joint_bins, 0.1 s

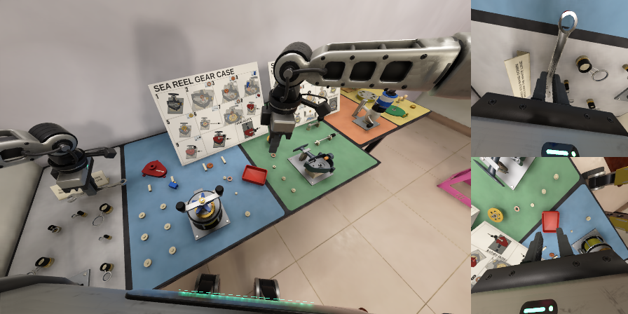R joints 100 27 -102 98 -83 81 -19, 441 -79 982, 0 0 -100, -100 2 0, 28. L joints 96 83 -122 104 -106 74 142, 327 483 852, -10 21 -97, -90 -44 -1, 13. Torso joints 436. Base. Head 4 50. Camera 117 6 1305, 64 5 -77, 7 -100 0

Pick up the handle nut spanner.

128 128 128 128 128 128 128 64 131 131 133 138 125 134 110 0 128 128 128 128 128 128
